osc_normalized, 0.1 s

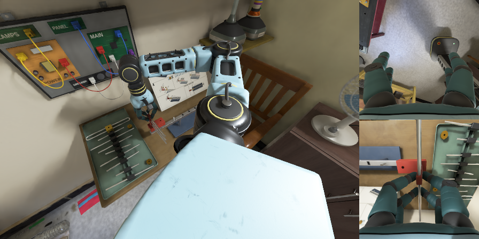R 360 -344 983, -5 -1 -100, 50 87 -4, 3, tips 19 -8 129, 19 11 131, -19 4 130, -19 -5 130. L 304 440 1112, 0 0 -100, 0 -100 0, 112, tips 19 66 131, 19 -66 131, -19 -66 131, -19 66 131. Base. Head -66 52. Camera 82 -69 1416, 25 -56 -79, -91 -41 0

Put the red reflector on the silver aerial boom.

[0.001, 0.000, -0.015, 0.000, 0.000, 0.000, 1.00, 0.000, 0.000, 0.000, 0.000, 0.000, 0.000, 0.000, 0.000, 0.000, 0.000, 0.000, 0.000, 0.000, 0.000, 0.000, 0.000, 0.000, 0.000, -1.00, 0.000, 0.000, 0.000, 0.000, 0.000, 0.000, 0.000, 0.000, 0.000, 0.000, 0.000, 0.000, 0.000, 0.000, 0.000, 0.000, 0.000]
